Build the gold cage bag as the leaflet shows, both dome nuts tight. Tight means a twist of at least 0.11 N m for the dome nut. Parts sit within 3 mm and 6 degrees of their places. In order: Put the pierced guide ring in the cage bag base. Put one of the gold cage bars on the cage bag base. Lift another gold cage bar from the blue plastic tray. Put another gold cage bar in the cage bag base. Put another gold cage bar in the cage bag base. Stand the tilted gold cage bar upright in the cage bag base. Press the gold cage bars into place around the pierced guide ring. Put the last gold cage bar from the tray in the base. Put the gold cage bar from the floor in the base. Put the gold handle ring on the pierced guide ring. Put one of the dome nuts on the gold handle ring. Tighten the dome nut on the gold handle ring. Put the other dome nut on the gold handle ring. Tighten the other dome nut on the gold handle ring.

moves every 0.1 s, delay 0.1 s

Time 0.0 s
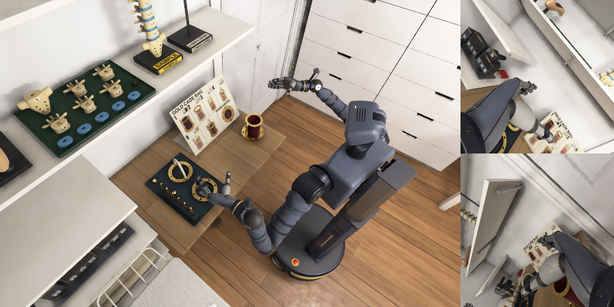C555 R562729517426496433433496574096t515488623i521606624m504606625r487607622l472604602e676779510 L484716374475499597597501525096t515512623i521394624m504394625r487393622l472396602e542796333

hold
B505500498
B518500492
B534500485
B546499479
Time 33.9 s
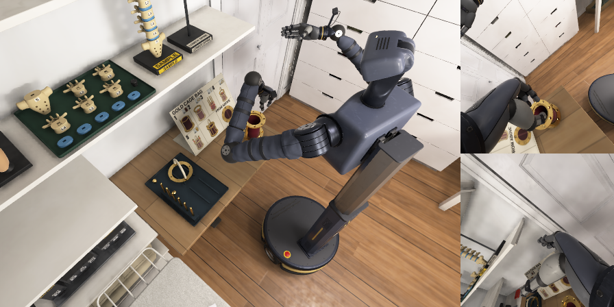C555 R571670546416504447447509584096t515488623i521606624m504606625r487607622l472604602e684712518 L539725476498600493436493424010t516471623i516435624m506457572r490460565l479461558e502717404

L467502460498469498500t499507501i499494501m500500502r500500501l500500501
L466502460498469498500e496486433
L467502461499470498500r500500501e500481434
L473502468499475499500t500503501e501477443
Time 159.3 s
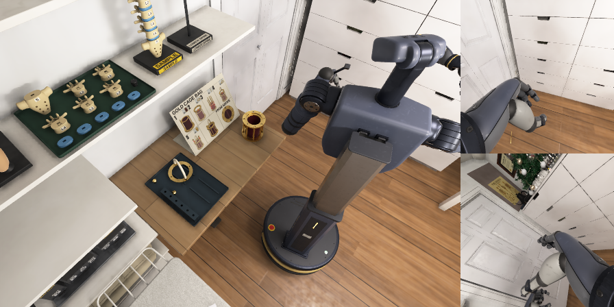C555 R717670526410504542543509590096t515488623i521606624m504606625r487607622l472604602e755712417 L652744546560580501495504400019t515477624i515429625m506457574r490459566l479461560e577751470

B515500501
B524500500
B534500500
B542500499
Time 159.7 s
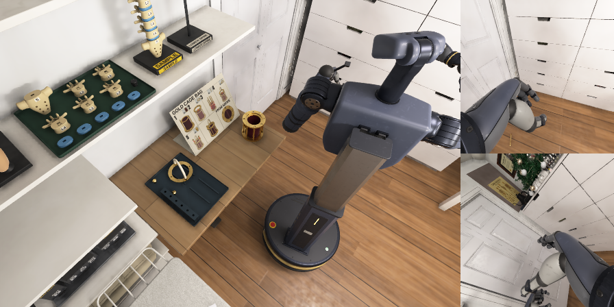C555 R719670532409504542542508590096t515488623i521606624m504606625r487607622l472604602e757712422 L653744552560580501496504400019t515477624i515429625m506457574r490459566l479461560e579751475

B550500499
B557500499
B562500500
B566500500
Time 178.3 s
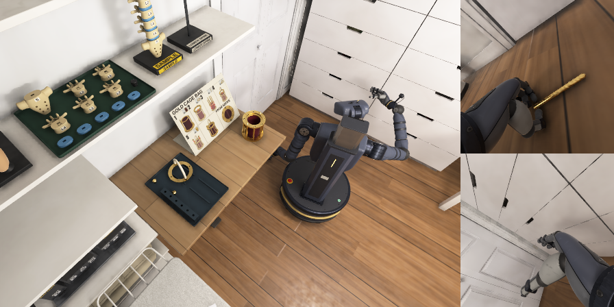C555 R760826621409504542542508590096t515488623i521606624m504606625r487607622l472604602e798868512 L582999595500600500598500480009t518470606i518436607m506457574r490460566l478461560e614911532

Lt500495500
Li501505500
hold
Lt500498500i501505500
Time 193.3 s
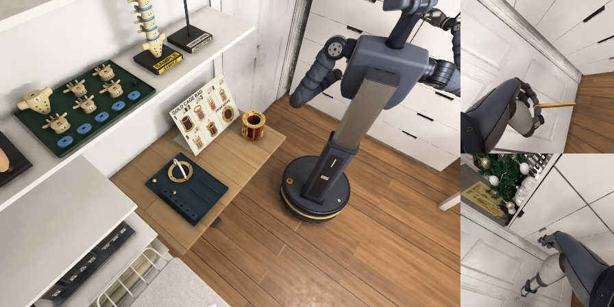C555 R760678621409504542542509590096t515488623i521606624m504606625r487607622l472604602e798720512 L645785608475593526506528404000t518464606i519443608m507456564r490458557l478459552e593757524

L532477505501519505500
L532477505501519506500
L532477505501519506500
L532477505501518505500
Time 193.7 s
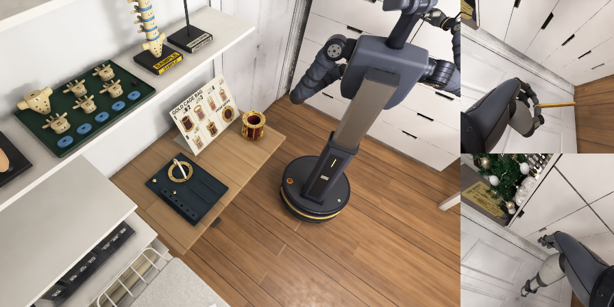C555 R760678621409504542542509590096t515488623i521606624m504606625r487607622l472604602e798720512 L659775611475590534477529407000t518464606i519443608m507456564r490458557l478459552e596759534

L532477505501518505500
L531477505501519505500
L531477505501519505500e512499533
L531477505501519505500
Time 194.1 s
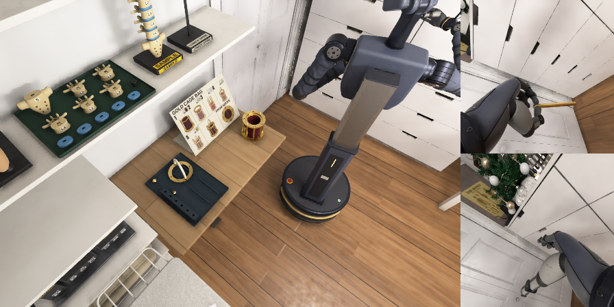C555 R760678622409504542542509590096t515488623i521606624m504606625r487607622l472604602e798720512 L673765614477588542450527417000t518464606i519443608m507456564r490458557l478459552e601760546

L531476506501519505500
L532476506501519505500
L532477505501518505500
L532477505501518505500
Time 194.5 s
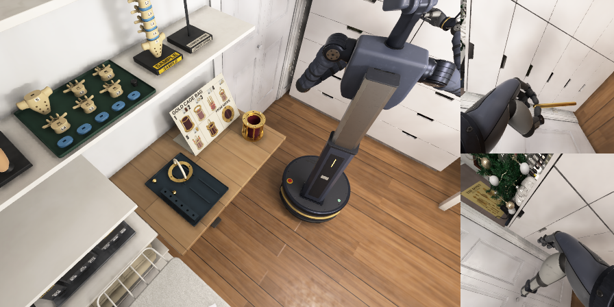C555 R760678622409504542542509590096t515488623i521606624m504606625r487607622l472604602e798720512 L687755617483586549428523435000t518464606i519443608m507456564r490458557l478459552e608759561

L531477505501519505500
L530476505501519505500
L531476505501519505500
L531476506501519505500
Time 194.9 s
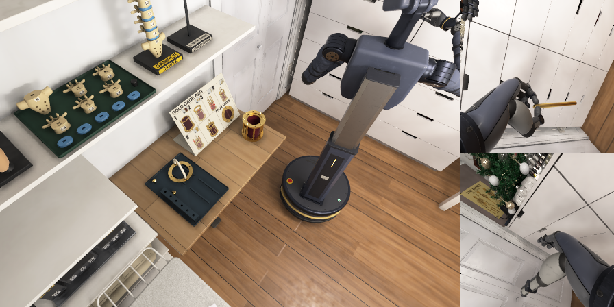C555 R760678622409504542542509590096t515488623i521606624m504606625r487607622l472604602e798720512 L700745620490584554411516457000t518464606i519443608m507456564r490458557l478459552e618755574

L531477506501518505500
L528479505500517505500
L525481504500516504500
L521483504501513503500
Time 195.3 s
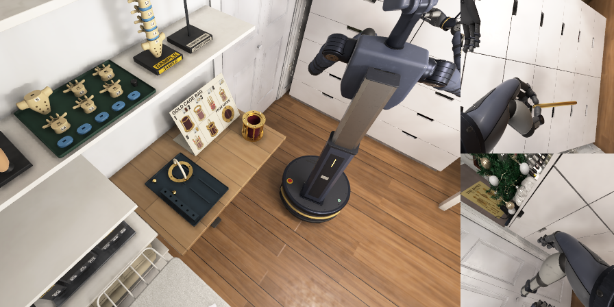C555 R760678622409504542542509590096t515488623i521606624m504606625r487607622l472604602e798720512 L713736623497583556402509482000t518464606i519443608m507456564r490458557l478459552e628747587

L517486503501510503500
L510492502500506502500
hold
L500500500500501499500
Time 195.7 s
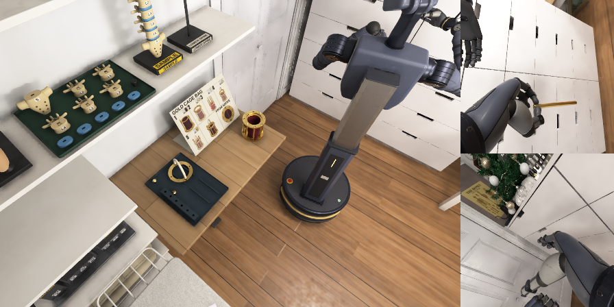C555 R760678622409504542542509590096t515488623i521606624m504606625r487607622l472604602e798720512 L719731624501582557400505495000t518464606i519443608m507456564r490458557l478459552e634742593

hold
hold
hold
B495500498
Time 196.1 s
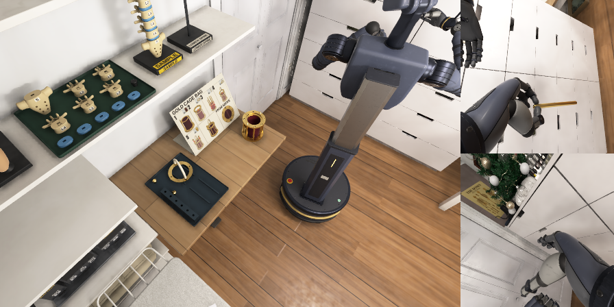C555 R760678622409504542542509590096t515488623i521606624m504606625r487607622l472604602e798720512 L719731624502582557400506495000t518464606i519443608m507456564r490458557l478459552e634742593

B487500494
B476500490
B467500486
B458501482
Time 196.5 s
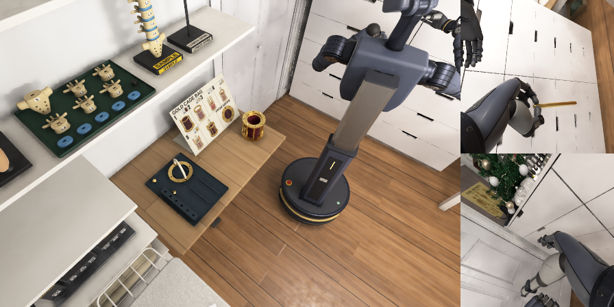C555 R759679615410504544544509589096t515488623i521606624m504606625r487607622l472604602e796720505 L719732618503582556400506497000t518464606i519443608m507456564r490458557l478459552e633742588

B451501478
R500499498 L500499498 B444501477
B438501476
B434502473
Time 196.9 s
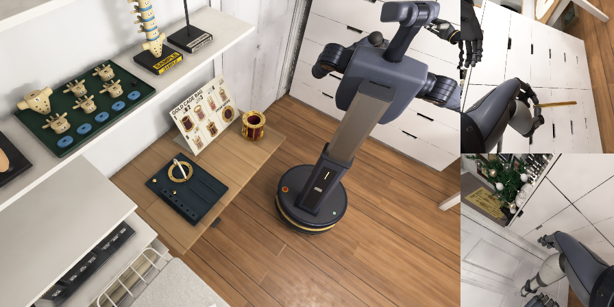C555 R757679588413504549550509586096t515488623i521606624m504606625r487607622l472604602e787720480 L717732594507582556400506504000t518464606i519443608m507456564r490458557l478459552e630742572

B432502471
B430502471
B430502472
B432502472
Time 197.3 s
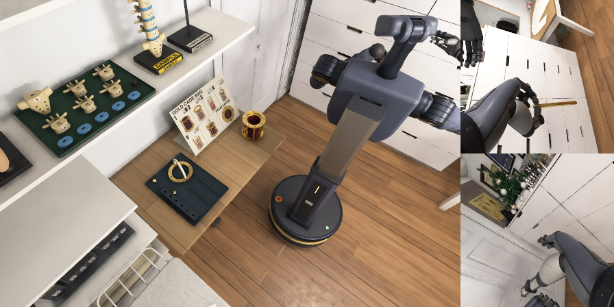C555 R751678553418504557557508582096t515488623i521606624m504606625r487607622l472604602e772720444 L712731563512582556401506512000t518464606i519443608m507456564r490458557l478459552e623742549

B435502474
B439502475
B445501478
B452501481
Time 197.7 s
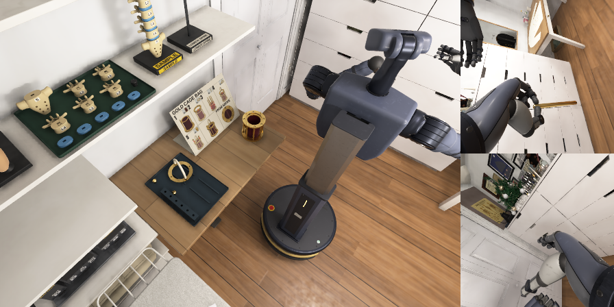C555 R743678522423504563563508577096t515488623i521606624m504606625r487607622l472604602e755720410 L705731534516582555402506520000t518464606i519443608m507456564r490458557l478459552e615742528

R500501503 B459501484
B468501487
L501501502 B478500492
B488500496
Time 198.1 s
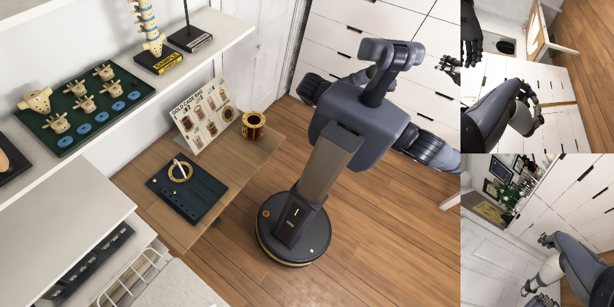C555 R736678504426504567567508574096t515488623i521606624m504606625r487607622l472604602e742720390 L699731518519582554403506525000t518464606i519443608m507456564r490458557l478459552e609742515

B496500499
B500500505
B501500513
B500500522
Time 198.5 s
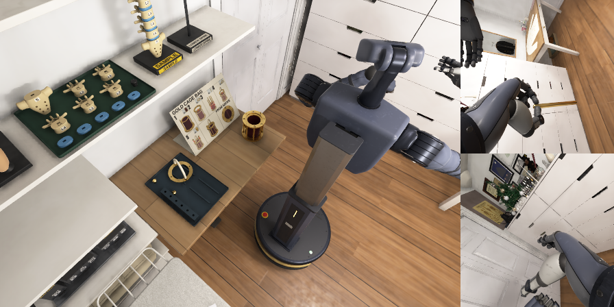C555 R735678504425504566566509574096t515488623i521606624m504606625r487607622l472604602e740720388 L697732518518582554403506524000t518464606i519443608m507456564r490458557l478459552e607742512

R498499500 L498499500 B500500529
L497499500 B500500537
R498500501 B500500544
B500500551
